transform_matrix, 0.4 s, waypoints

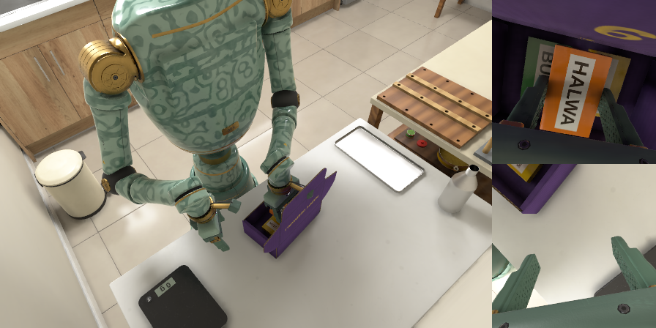R 360 -192 157, 10 22 -97, 90 -44 0, 80. L 381 21 68, 16 3 -99, 17 -99 -1, 54. Base. Camera 801 -361 1001, -54 33 -77, 59 80 -7
right matrix: 0.425 0.899 0.103 0.360 0.872 -0.437 0.221 -0.192 0.244 -0.004 -0.970 0.157; gripper: 0.080
left matrix: 0.973 0.166 0.163 0.381 0.162 -0.986 0.035 0.021 0.166 -0.008 -0.986 0.068; gripper: 0.054
base: 0.000 0.000 0.000

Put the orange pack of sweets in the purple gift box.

left matrix: 0.973 0.165 0.164 0.380 0.162 -0.986 0.032 0.022 0.167 -0.005 -0.986 0.036; gripper: 0.052
